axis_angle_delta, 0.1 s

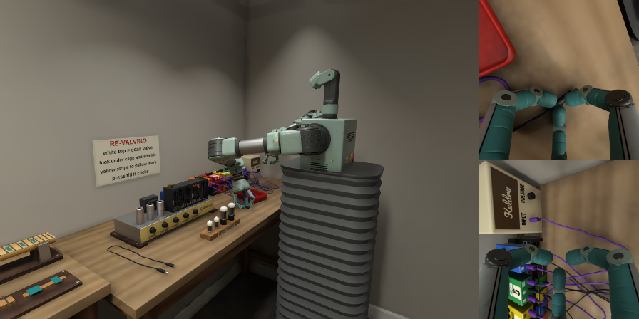R 515 -392 161, 46 -33 -82, -66 49 -57, 20, tips 0 -18 133, 16 9 132, -15 9 133. L 396 70 4, -35 4 -94, -93 10 35, 12, tips 0 17 131, 11 -6 132, -11 -6 133. Base. Camera -263 1154 482, 54 -83 -17, -84 -55 1

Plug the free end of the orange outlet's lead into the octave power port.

right position: 0.1 0.0 -0.1; rotation: 0.78 0.63 0.07 0.1; thumb: 0.0 0.0 0.0; index: -0.1 0.0 0.0; middle: 0.0 0.0 -0.1
left position: 0.2 0.1 -0.5; rotation: 0.48 -0.88 0.00 0.2; gripper: 1.0; thumb: 0.0 0.2 0.1; index: -0.4 0.2 0.0; middle: -0.1 0.0 0.0
base: 0.0 0.0 0.0
